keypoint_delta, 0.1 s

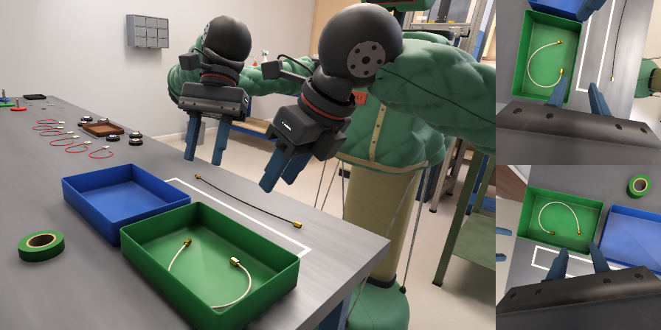R -65 179 530, -13 90 -42, -95 0 30, 40. L 58 178 445, -31 90 30, 71 0 71, 40. Camera 329, 2 34 94, 100 -7 0

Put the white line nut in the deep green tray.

done
